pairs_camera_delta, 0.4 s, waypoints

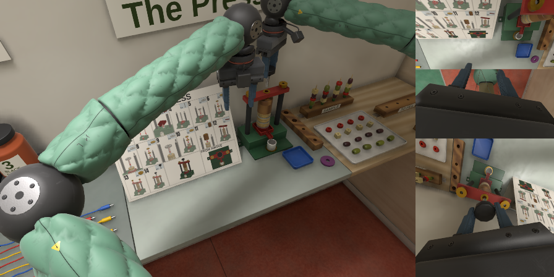R 200 -223 832, 6 73 69, -61 57 -55, 43. L 85 -96 696, 6 72 69, 99 -15 7, 57. Base. Camera 725, -6 -72 -69

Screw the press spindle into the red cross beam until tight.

R: position x=+0 y=+6 z=+5 rotation rx=+0.0 ry=+0.0 rz=+0.3 grip=-7 | L: position x=+1 y=+0 z=+0 rotation rx=+0.0 ry=+0.0 rz=+0.2 | base forward=+0 left=+0 turn_left=+0.0
